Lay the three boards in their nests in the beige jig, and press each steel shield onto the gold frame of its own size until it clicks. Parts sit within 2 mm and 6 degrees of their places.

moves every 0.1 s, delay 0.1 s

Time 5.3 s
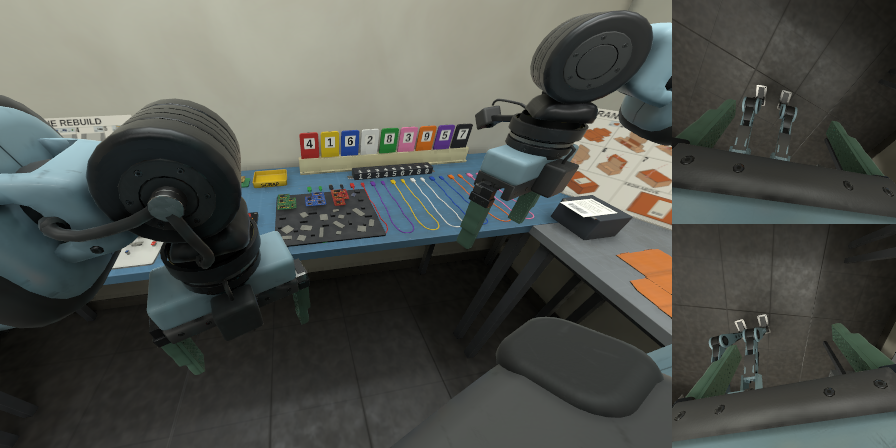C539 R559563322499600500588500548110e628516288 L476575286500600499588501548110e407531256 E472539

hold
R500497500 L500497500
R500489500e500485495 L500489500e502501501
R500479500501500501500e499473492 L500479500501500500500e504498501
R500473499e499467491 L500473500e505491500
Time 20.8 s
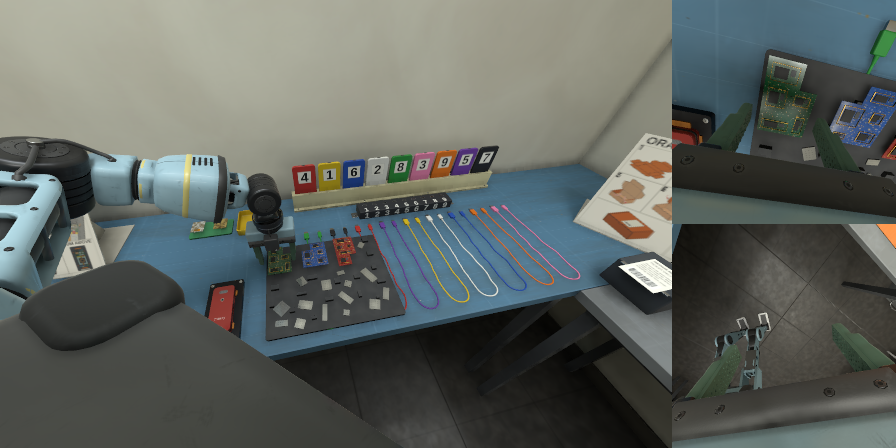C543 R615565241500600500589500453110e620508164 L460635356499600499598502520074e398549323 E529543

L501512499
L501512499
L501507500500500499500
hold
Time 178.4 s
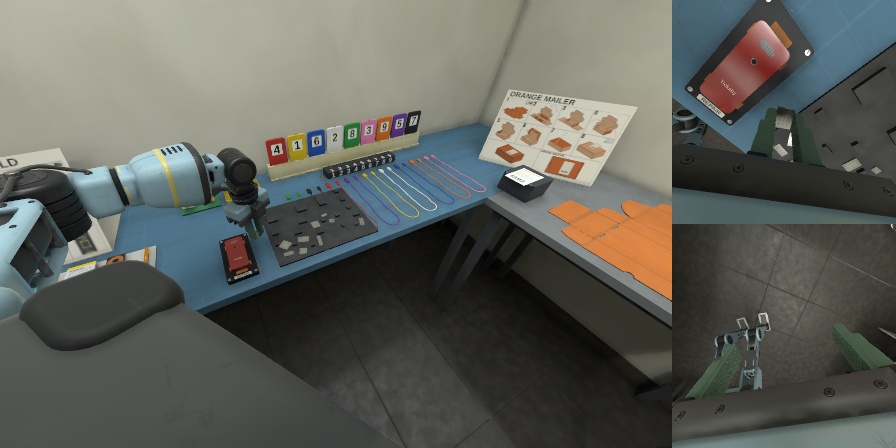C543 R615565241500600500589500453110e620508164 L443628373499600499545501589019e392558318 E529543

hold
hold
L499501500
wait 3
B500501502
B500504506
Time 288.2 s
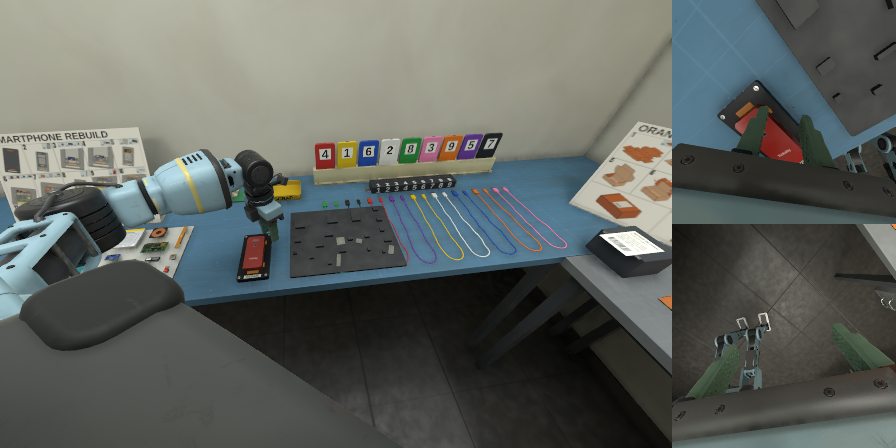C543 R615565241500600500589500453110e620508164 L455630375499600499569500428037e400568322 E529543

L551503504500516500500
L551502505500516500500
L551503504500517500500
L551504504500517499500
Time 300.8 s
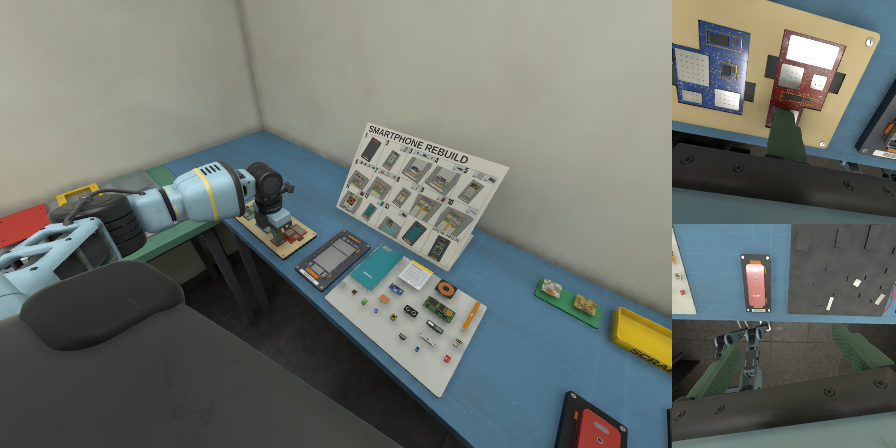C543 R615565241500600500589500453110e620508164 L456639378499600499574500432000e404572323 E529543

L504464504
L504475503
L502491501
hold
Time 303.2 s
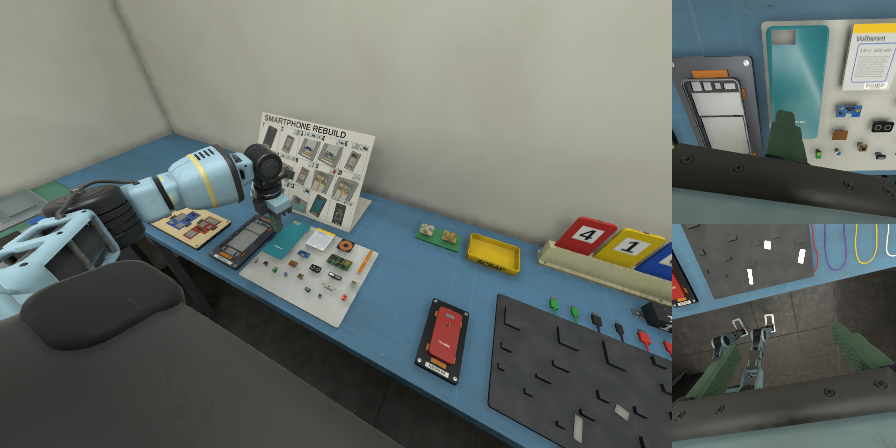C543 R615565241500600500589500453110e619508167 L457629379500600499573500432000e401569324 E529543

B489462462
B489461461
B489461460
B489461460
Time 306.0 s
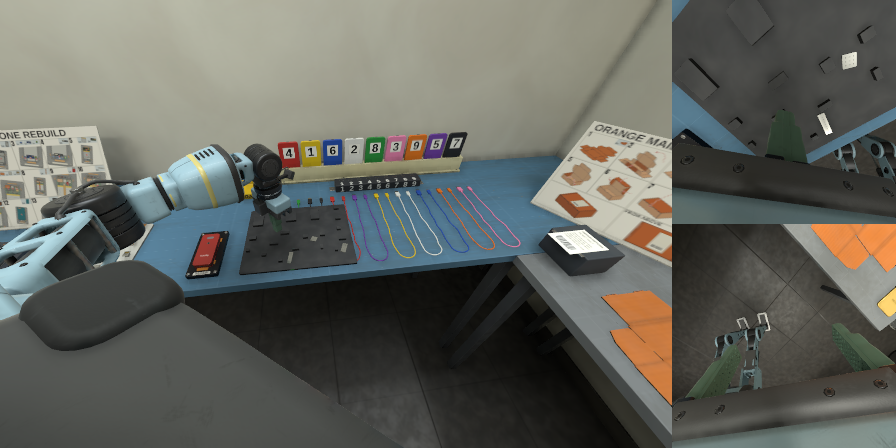C543 R615565241500600500589500453110e620508164 L457629379499600499573500432000e404569324 E529543

hold
hold
hold
hold
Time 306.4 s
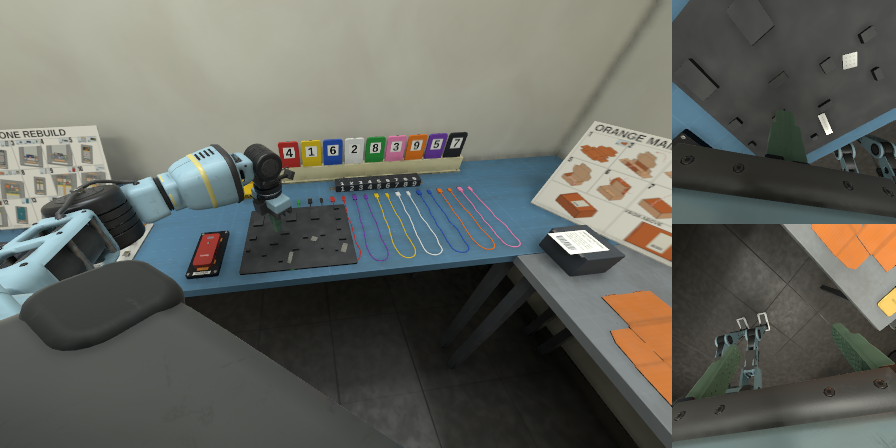C543 R615565241500600500589500453110e620508164 L457629379500600499573500432000e404569324 E529543

L511501499500495500523
L524503497500489500500
L538504496500487500500
L547504495500487500500
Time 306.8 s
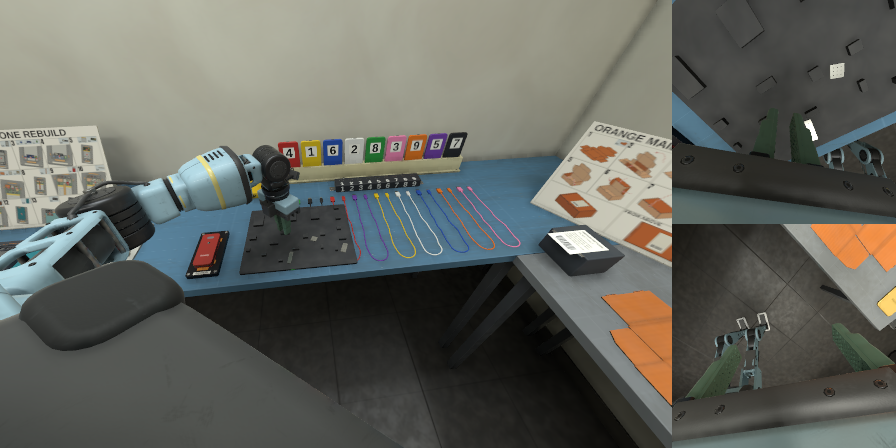C543 R615565241500600500589500453110e620508164 L464629378500600499580500440022e407570325 E529543

L552504494500488500500
L554505493500488500500
L555507493500487500500
L553508494500487500500e545505505
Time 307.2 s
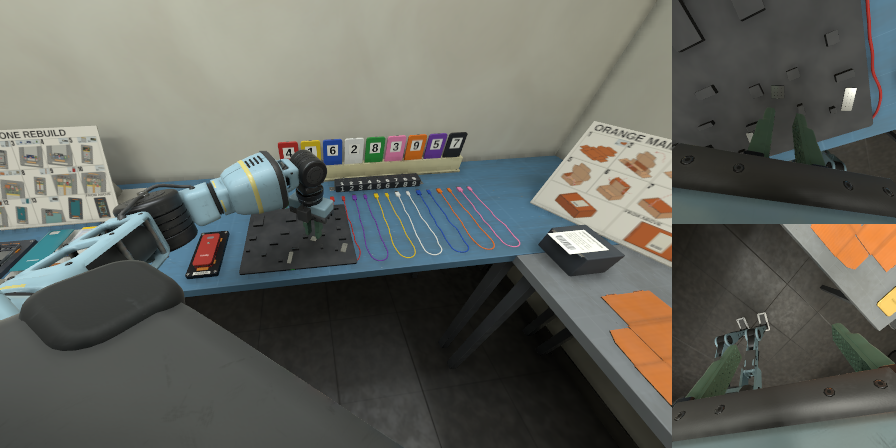C543 R615565241500600500589500453110e620508164 L486631376500600499590500456023e423574329 E529543

L545510495500488500500e539503503
L534511496501488500500
L521511497501491500500
L512506499500494500500
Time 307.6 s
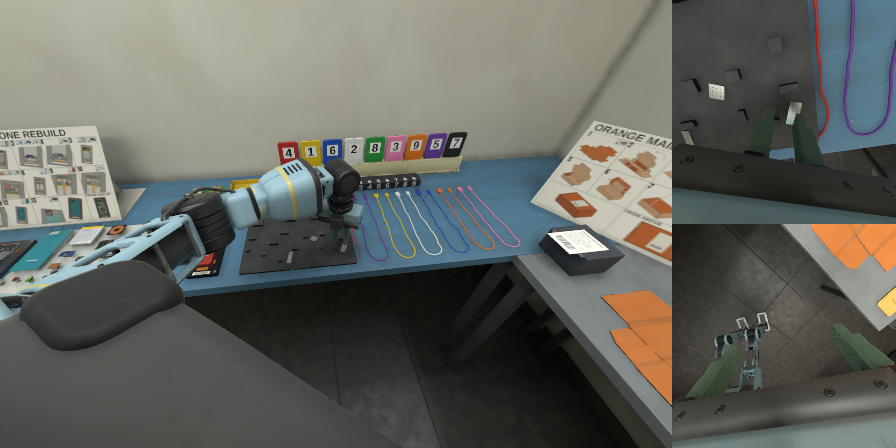C543 R615565241500600500589500453110e620508164 L504636374499600500596501473023e440576330 E529543

L504504499
hold
hold
hold
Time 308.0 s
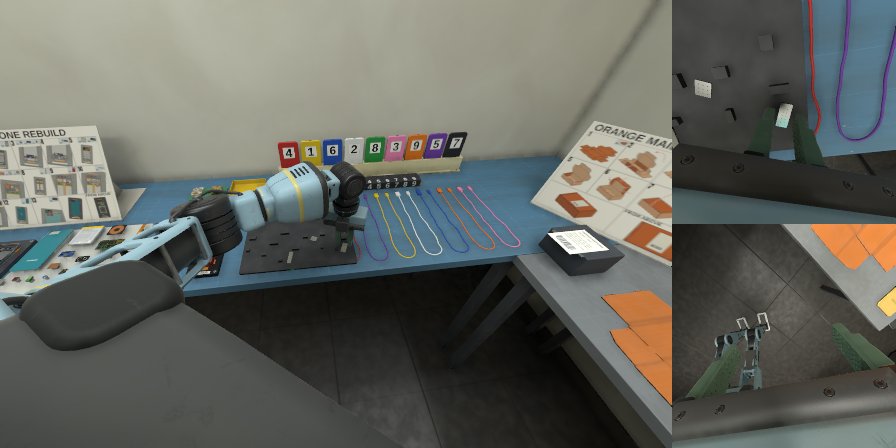C543 R615565241500600500589500453110e620508164 L506637374499600499597501477023e443577330 E529543

hold
L501505500
L501511499
L501511499
L500506500501500499500
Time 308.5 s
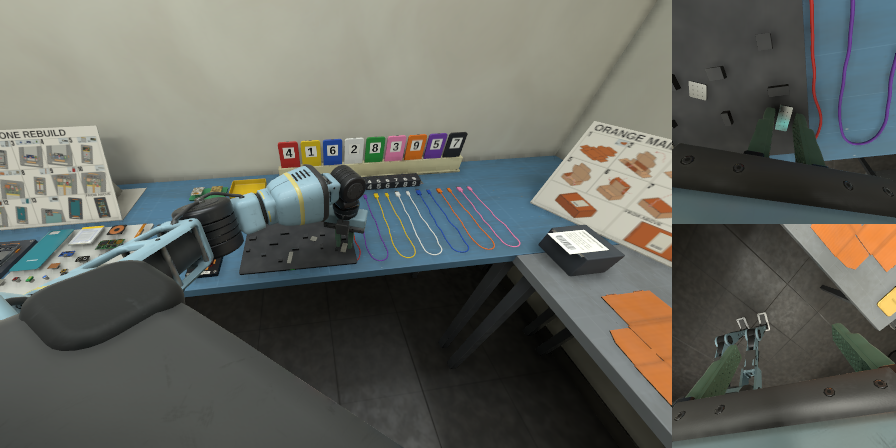C543 R615565241500600500589500453110e620508164 L506640373499600499597501477023e444578330 E529543

hold
hold
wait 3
L500500500500500500489
hold
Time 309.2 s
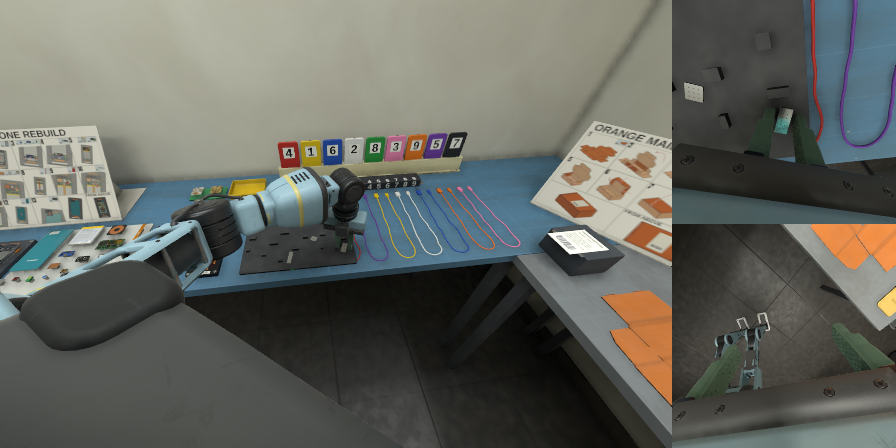C543 R615565241500600500589500453110e620508164 L506641373500600500597500477023e443579329 E529543

hold
L500500500500500500496
L500497500
L500491500
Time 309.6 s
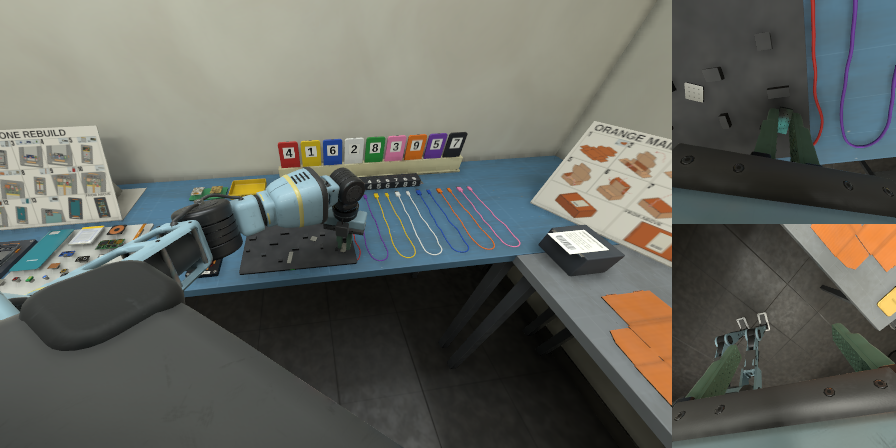C543 R615565241500600500589500453110e620508164 L506641373500600500597500477014e443579329 E529543

L493484500500495500500
L479481501500488500500
L464483502500484500500
L453491502499482500500
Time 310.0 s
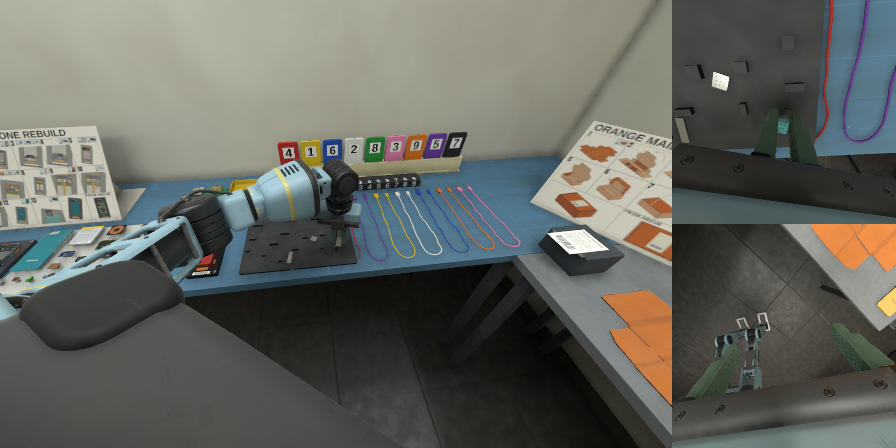C543 R615565241500600500589500453110e620508164 L500634374500600501599500488014e438577330 E529543

L447496502499482500500
L446498502500482500500e455494492
L447498502500482500500
L447498501499482500500
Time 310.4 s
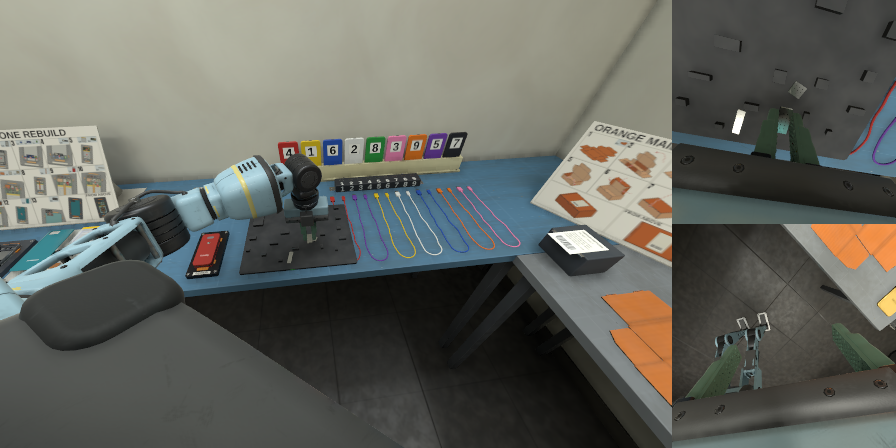C543 R615565241500600501589500453110e620508164 L478632375500600500599500515014e419576328 E529543

L446499501499482500500
L446497502500483500500
L447497502500483501500
L447497502500482501500
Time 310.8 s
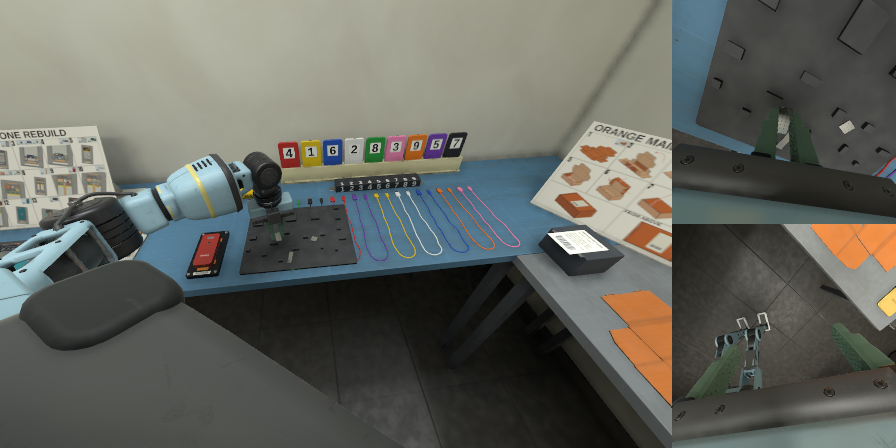C543 R615565241500600500589500453110e620508164 L454631375500600500591500541014e402573321 E529543

L446498502500482500500
L446498502500482500500
L446498502500482500500e474482484
L447497502500482500500
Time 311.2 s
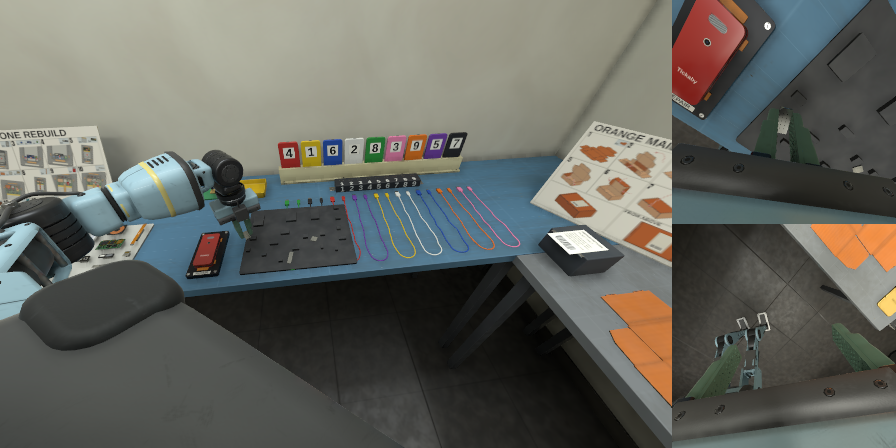C543 R615565241500600500589500453110e620508164 L431630376500600500577501564014e389568314 E529543

L447497502500482500500
L449497502500482500500
L456498502500482500500
L468499501500483500500
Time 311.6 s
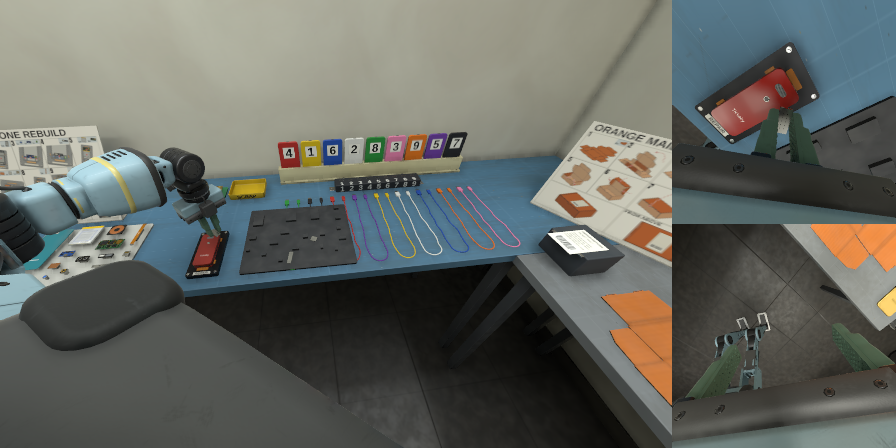C543 R615565241500600500589500453110e620508164 L409629376500600499557501582014e380560307 E529543

L480499501500487500500
L492499500500493500500
L499500500
hold
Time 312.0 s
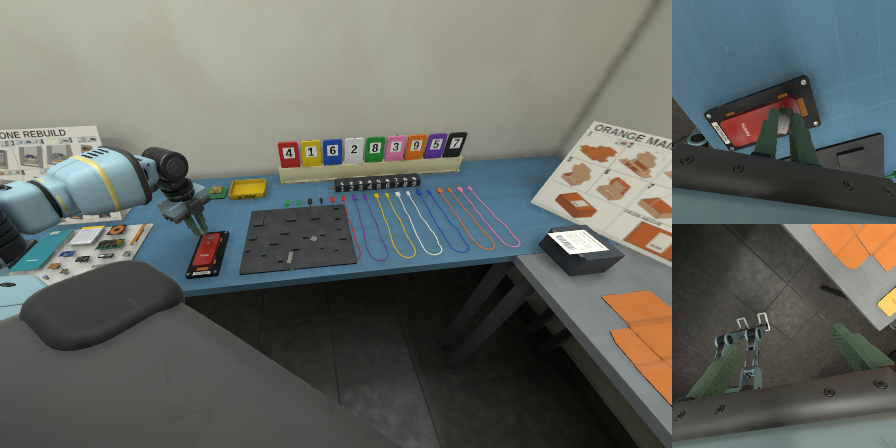C543 R615565241500600500589500453110e620508164 L401628376500600499543500590014e377558305 E529543

hold
hold
B500503501
B501505503
B501508505
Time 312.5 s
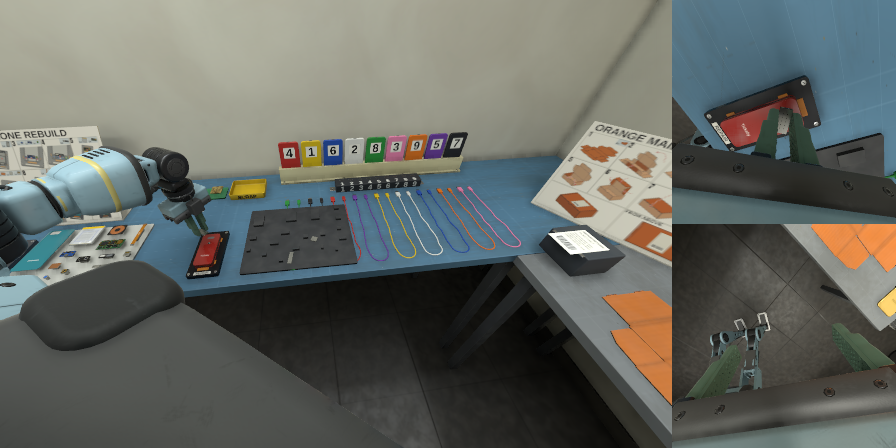C543 R614565241500600500589500453110e620508164 L401628376500600500543500590014e377558305 E529543

L499501501 B501510507
B501513508
B502515509
B502518511
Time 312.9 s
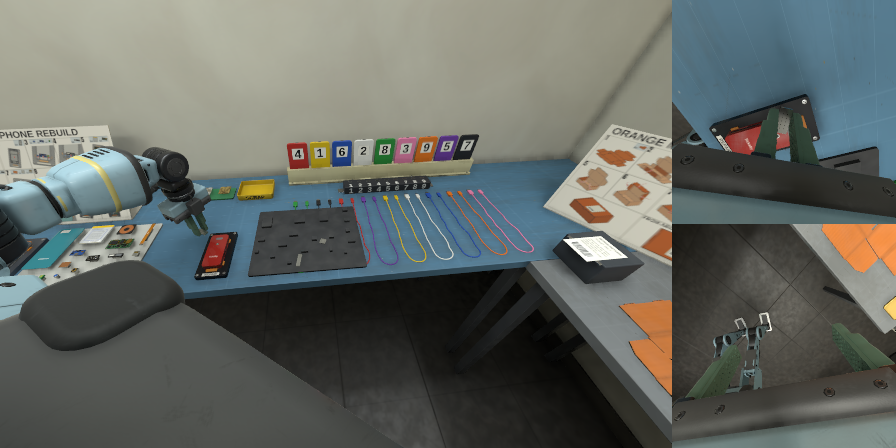C543 R615565241500600500589500453110e620508163 L401628376500600500543500590014e378558305 E529543

B502520513
B502522514
B503524515
B503527516
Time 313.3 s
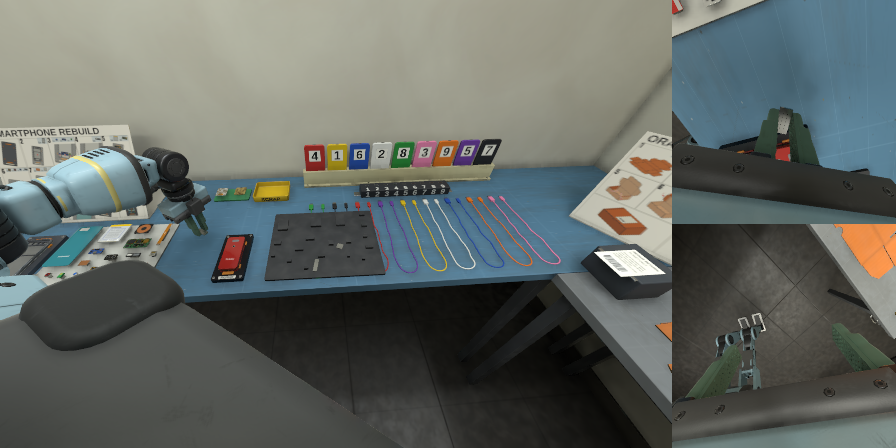C543 R615565241500600500589500453110e621508162 L401629376500600500543500590014e379558305 E529543

B503528517
B503530518
B503532520
B503534521
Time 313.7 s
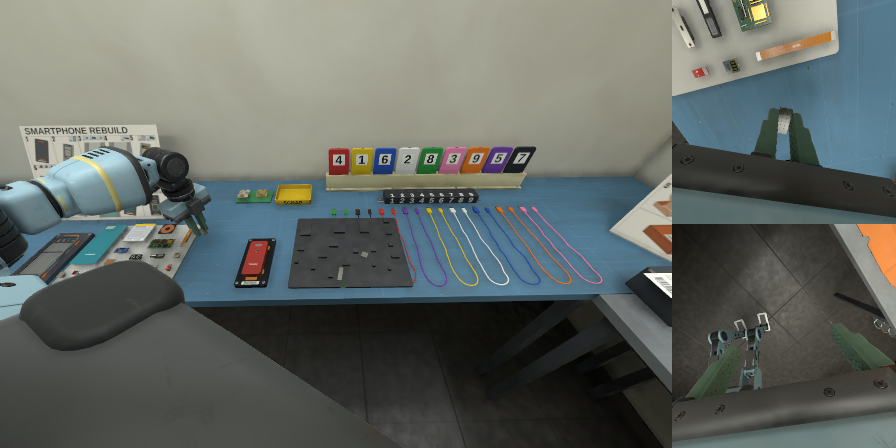C543 R615565241500600500589500453110e621508162 L401629376500600500543500590014e379558305 E529543

B504535522
B504536522
B504537523
B504538523
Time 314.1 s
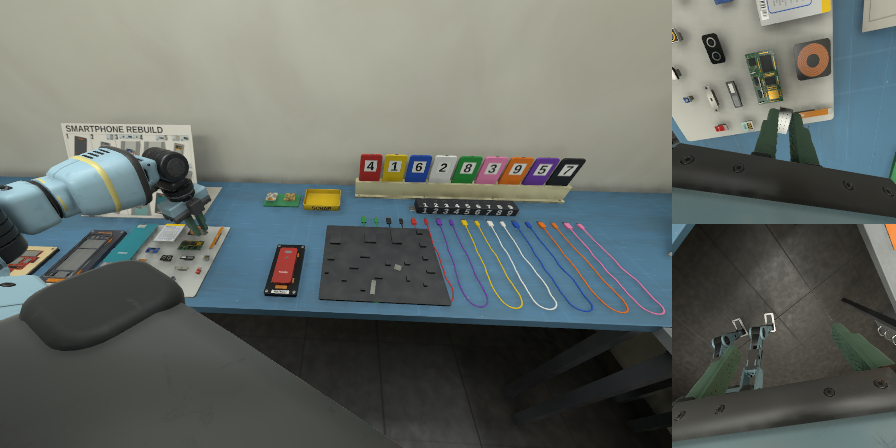C543 R615565241500600500589500453110e621508161 L401629376500600499543500590014e380558305 E529543

B504538524
B503539524
B503540525
B504541525
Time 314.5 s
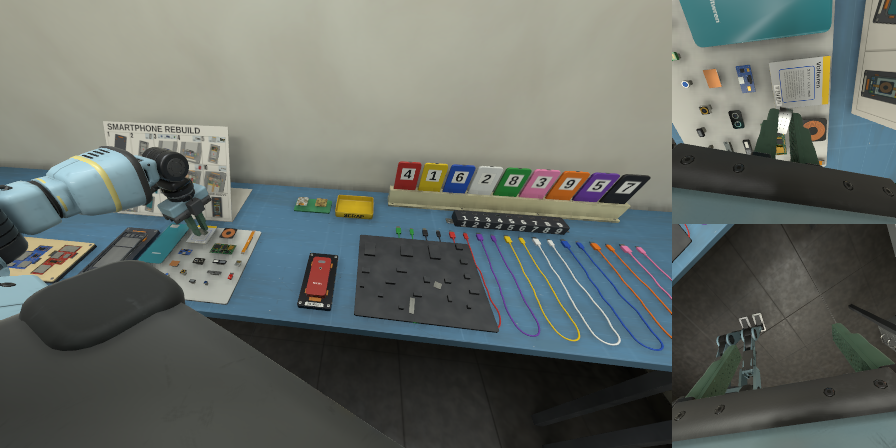C543 R615565241500600500589500453110e621508161 L401629376500600499543500590014e380558305 E529543

B504541525
B504540525
B504540525
B504540524
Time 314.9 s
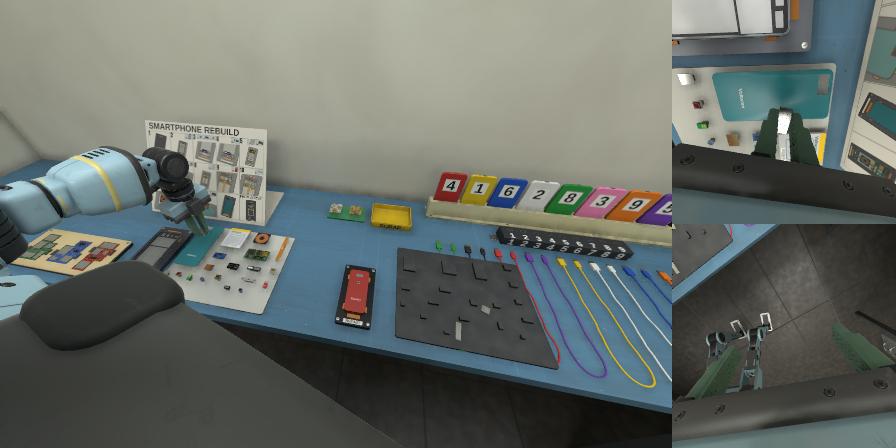C543 R615565241500600500589500453110e621508161 L401629376500600499543501590014e380558305 E529543

B504539524
B504538524
B504537523
B503537523
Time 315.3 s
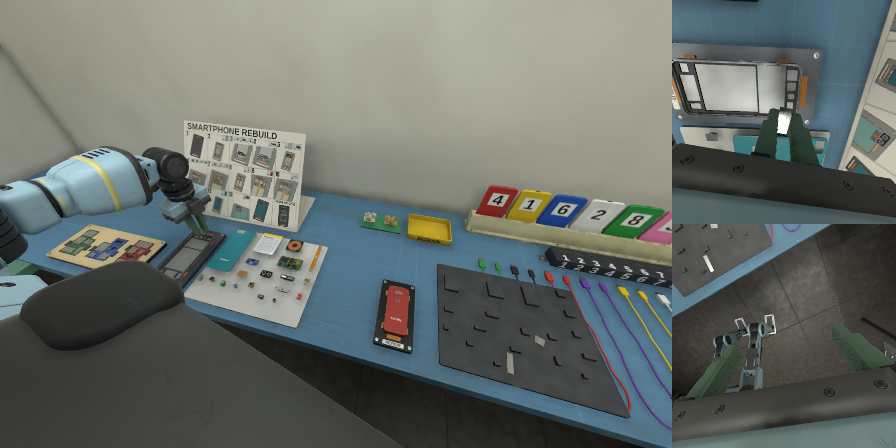C543 R615565241500600500589500453110e621508161 L401629376500600499543500590014e380558305 E529543

B503536522
B503534521
B504532520
B503531519
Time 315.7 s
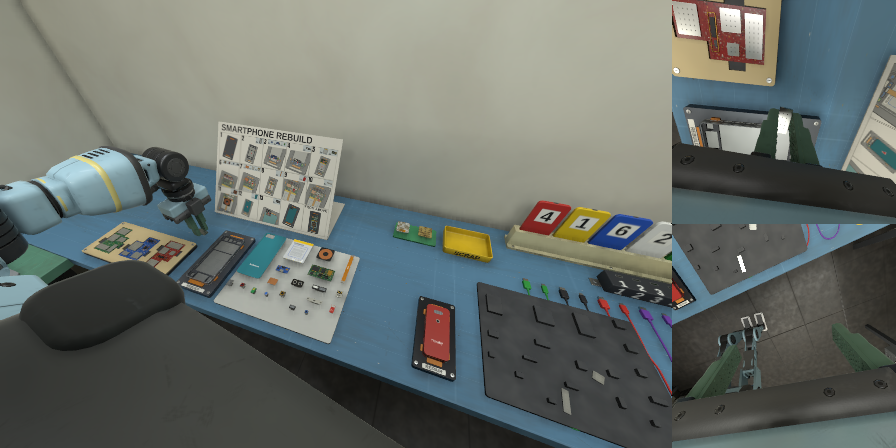C543 R615565241500600500589500453110e621508162 L402629376500600499543500590014e380558305 E529543

B503529518
B503527517
B503525516
B502523514
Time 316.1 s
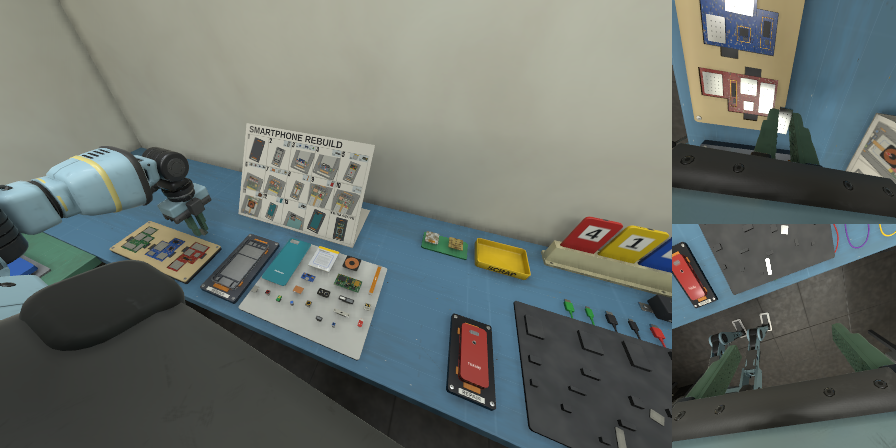C543 R615565241500600500589500453110e621508162 L402629376500600499543500590014e379558305 E529543

B502521512
B502519511
B502516510
B502513509
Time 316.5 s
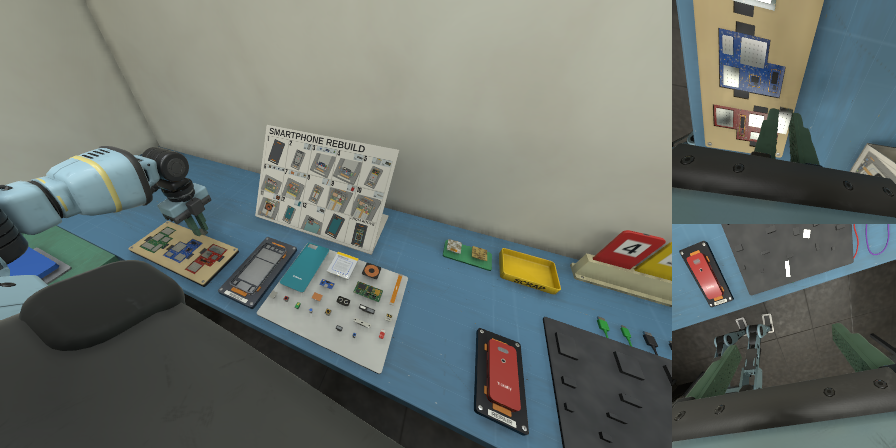C543 R615565241500600500589500453110e621508163 L402629376500600499543500590014e379558305 E529543

B501511507
B501509505
B501506504
B500503502
